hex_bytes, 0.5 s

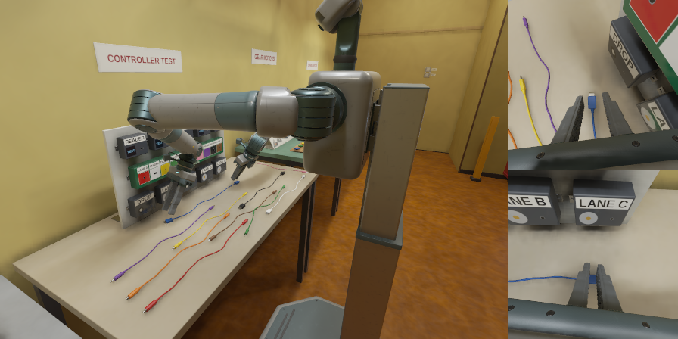R -100 527 1297, -45 82 36, 62 0 78, 13. L -337 513 916, -34 87 -36, -73 0 68, 36. Base. Camera 564, 0 35 94, 100 -1 0

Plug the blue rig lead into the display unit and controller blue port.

7F87FB7904647AAD6FC3D803800804800800800B72800800800
